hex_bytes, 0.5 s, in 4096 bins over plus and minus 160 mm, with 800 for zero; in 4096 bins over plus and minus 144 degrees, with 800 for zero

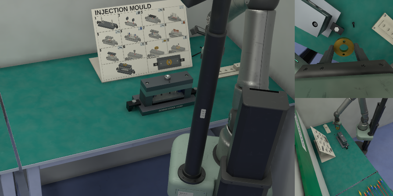R 312 1044 1566, 1 100 0, 49 0 87, 55. Base. Camera 1173, 4 61 79, 100 -7 0

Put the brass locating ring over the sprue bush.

B963CD6DF802804911978800800800
